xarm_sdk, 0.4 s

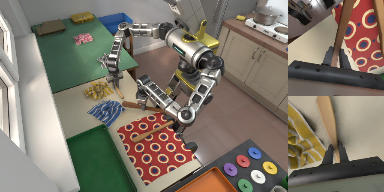R 436 -239 15, 0 0 -100, -100 1 0, 17. L 372 61 59, -1 0 -100, 69 73 -1, 20. Base. Camera 734 707 919, -34 -61 -72, -87 49 0
right.set_servo_cartesian([435.5, -239.2, 14.5, -179.8, 0.0, -90.5])
right.set_gripper_position(130)
left.set_servo_cartesian([372.1, 60.6, 58.8, -179.7, -0.3, 136.5])
left.set_gripper_position(155)
base.move(0.0, 0.0, 0.0)

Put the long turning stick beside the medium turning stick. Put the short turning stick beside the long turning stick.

right.set_gripper_position(0)
left.set_servo_cartesian([397.1, 137.4, 60.6, -180.1, -0.3, 153.8])
left.set_gripper_position(1)
